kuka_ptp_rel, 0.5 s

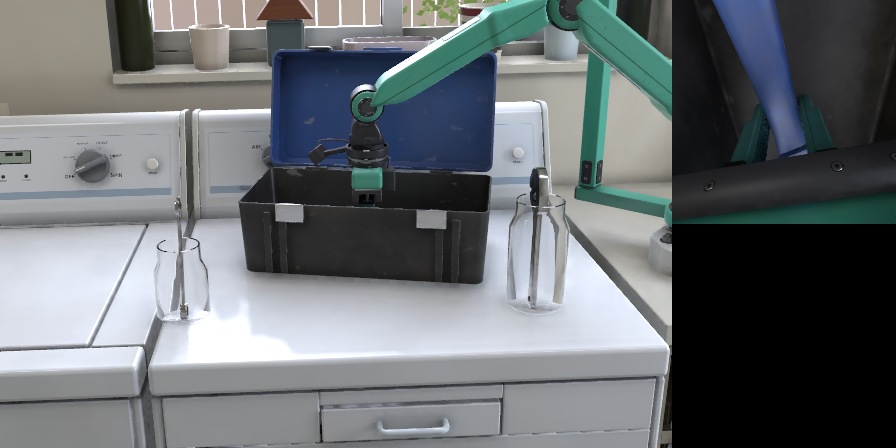R joints 47 45 76 60 3, 387 -415 51, 0 0 -100, -77 -64 0, 30. Camera 1419 468 551, -69 -64 -33, -67 74 -2

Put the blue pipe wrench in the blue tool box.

PTP_REL {A1 0.09, A2 1.74, A3 -0.10, A4 -1.65, A5 -0.09}
GRIP(19.6)
